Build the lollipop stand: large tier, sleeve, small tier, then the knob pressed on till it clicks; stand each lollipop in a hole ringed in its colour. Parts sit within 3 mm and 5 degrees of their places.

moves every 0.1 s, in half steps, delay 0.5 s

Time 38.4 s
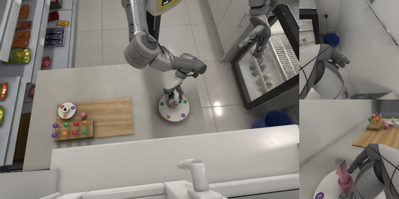C569 R538715329522576438406500466031t513518634i517583636m507548579r489544570e493623348 L615651369465566433410456504104t509510633i525388635m506387635r489387631e658629470

R392502491500504500500e410488507
R390502492498504500500e407492513
R392502493e403490519
R392502493e399490527
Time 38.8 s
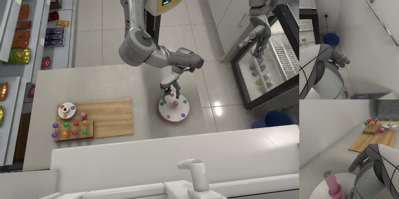C569 R529709334522575438406500466038t512513634i516588636m507547580r489544571e483619348 L615651369465565433410456504104t509510633i525388635m506387635r489387631e658629470

R392500495500504500500e402486533
R392500495498504500500
R394500493
R392502495
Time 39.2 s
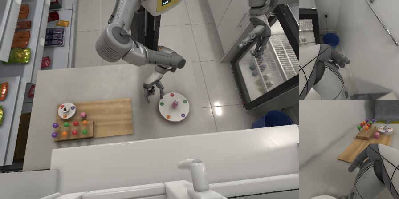C569 R505710332522574437405500468039t512513634i516588636m507547580r489544571e462616351 L615651369465566433410456504104t509510633i525388635m506387635r489387631e658629470

R392502495498504500500e392500571
R394502493e398504579
R392500493
R392498493498502500500
